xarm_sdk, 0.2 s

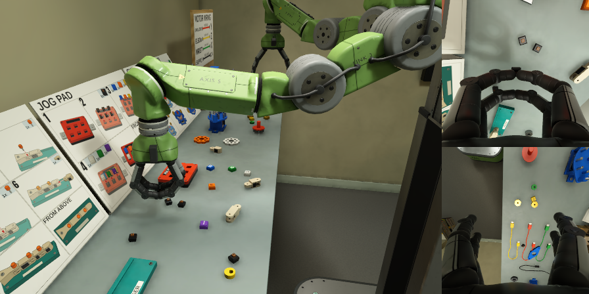R 376 -513 206, 0 0 -100, 99 12 0, 126, tips 18 -74 147, 18 74 147, -18 74 147, -18 -74 147. L 570 265 66, 1 0 -100, -95 -30 -1, 0, tips 18 9 131, 18 -8 131, -18 -6 130, -18 6 130. Base. Camera 313 840 445, 18 -90 -40, -98 -20 -1
right.set_servo_cartesian([375.8, -512.7, 206.0, -179.9, -0.1, 96.8])
right.set_gripper_position(850)
right.move_thumb(18.4, -73.8, 146.7)
right.move_index(18.4, 73.7, 146.7)
right.move_middle(-18.4, 73.7, 146.7)
right.move_ring(-18.4, -73.7, 146.7)
left.set_servo_cartesian([570.0, 264.9, 66.4, -179.4, 0.1, -72.5])
left.set_gripper_position(2)
left.move_thumb(18.4, 8.7, 130.8)
left.move_index(18.4, -7.6, 131.1)
left.move_middle(-18.4, -5.6, 129.8)
left.move_ring(-18.4, 5.9, 129.9)
base.move(0.0, 0.0, 0.0)

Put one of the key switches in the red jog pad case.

right.set_servo_cartesian([376.2, -512.7, 205.9, -179.9, -0.1, 96.8])
right.move_index(18.4, 73.6, 146.7)
right.move_middle(-18.4, 73.6, 146.7)
left.set_servo_cartesian([576.4, 238.8, 74.1, -180.0, 0.1, -92.5])
left.set_gripper_position(1)
left.move_thumb(18.4, 0.1, 125.4)
left.move_index(18.4, 5.3, 122.3)
left.move_middle(-18.4, 4.7, 122.9)
left.move_ring(-18.4, -4.4, 122.9)
base.move(0.0, 0.1, 0.0)
